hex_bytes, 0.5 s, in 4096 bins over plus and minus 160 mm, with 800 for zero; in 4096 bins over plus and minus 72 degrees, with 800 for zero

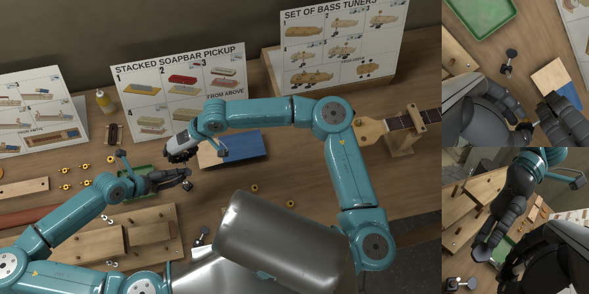R -114 1071 387, 0 100 -1, -98 0 -21, 25, tips 14 27 124, 23 66 125, 7 67 125. L -120 1076 337, 92 13 37, 11 -99 6, 16, tips 16 -33 123, 23 -63 125, 6 -64 124. Base. Camera 1273, 0 93 36, 100 0 0

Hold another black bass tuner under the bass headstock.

800800800800800800E6F7FA7F180D80080C7FF80580F80180380088E800800800DF98047F57FB8078027F880081A80D800800800
